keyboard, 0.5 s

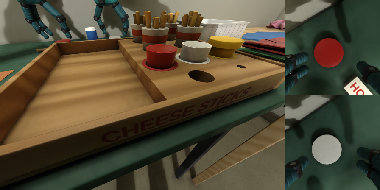R -123 67 514, 5 97 26, 98 0 -19, 77, tips 0 -47 145, 12 46 146, -12 46 147. L -325 66 440, 6 97 25, 97 -1 -23, 77, tips 0 48 145, 12 -46 146, -12 -46 146. Base. Head -20 40. Camera 106, 0 64 76, 100 0 0

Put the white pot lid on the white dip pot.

R> a3 f1 w5 k1 L> f1 w5 k1
